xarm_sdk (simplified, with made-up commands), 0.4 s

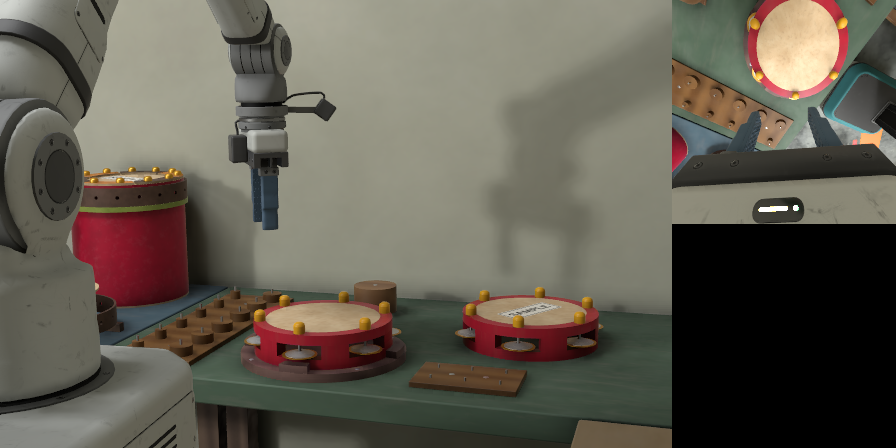R 656 -13 196, 1 0 -100, -87 -49 -1, 60. Base. Camera -573 -436 397, 95 25 -16, 25 -97 -2
arm.set_servo_cartesian([655.6, -12.5, 196.5, -179.4, 0.0, -60.4])
arm.set_gripper_position(462)
base.move(0.0, 0.0, 0.0)

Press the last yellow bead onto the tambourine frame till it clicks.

finish()
